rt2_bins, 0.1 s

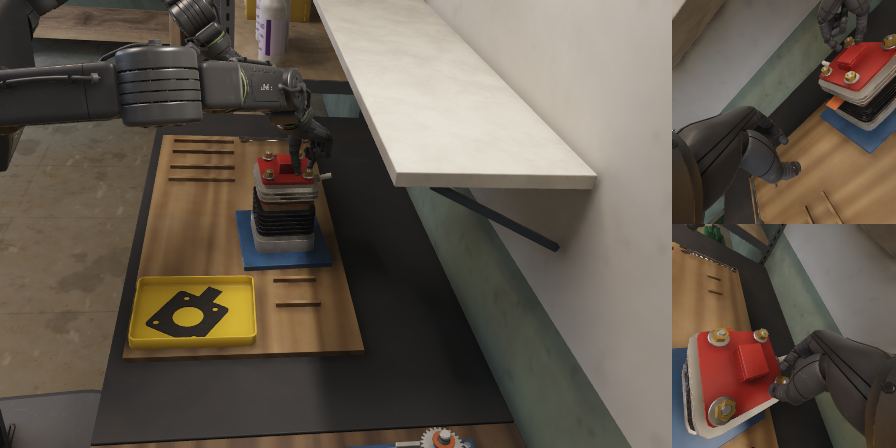R 598 -33 195, 0 -1 -100, 78 63 0, 11, tips 12 22 105, 12 56 105, 6 36 63, -8 34 55, -18 33 50. L 502 183 224, 0 0 -100, -99 15 0, 16, tips 13 -19 104, 13 -60 105, 6 -37 62, -8 -34 55, -18 -33 50. Base. Camera 370 -1063 751, 24 81 -54, 97 -22 10

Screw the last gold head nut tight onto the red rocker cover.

0 130 126 127 128 128 128 226 127 127 128 128 128 128 128 128 128 128 128 128 128 128 128 128 128 128 128 128 128 203 128 128 128 128 128 128 128 128 128 128 128 128 128 128 128 128 128 128
